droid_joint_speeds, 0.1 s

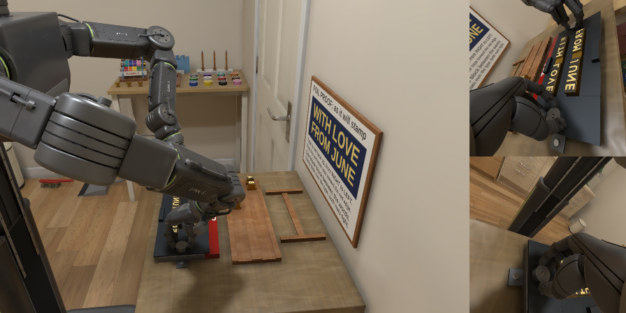R joints 87 40 -126 87 132 -67 -123, 403 -191 33, -3 2 -100, -85 52 4, 19, tips 5 23 104, 22 54 106, 5 55 105, -9 36 47, -18 35 42. L joints 83 37 -126 120 17 -38 75, 406 50 34, 2 -3 -100, -67 75 -3, 16, tips 22 -24 104, 24 -55 105, 1 -51 104, -8 -35 47, -18 -35 42. Torso joints 856. Base. Camera 462 -766 555, 9 88 -47, 99 -11 0

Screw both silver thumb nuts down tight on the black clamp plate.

[0.00, 0.00, 0.00, 0.00, 0.00, 0.00, 0.00, 0.73, -0.003, -0.018, -0.001, 0.004, 0.013, 0.000, 0.000, 0.020, 0.003, 0.000, 0.000, 0.000, 0.000, 0.000, 0.000, 0.00, 0.00, 0.00, 0.00, 0.00, 0.00, 0.00, 0.77, -0.001, 0.022, 0.005, 0.004, -0.013, 0.000, 0.000, 0.000, 0.000, 0.000, 0.000, 0.000, 0.000, 0.000, 0.000, 0.000, 0.000, 0.000, 0.00]
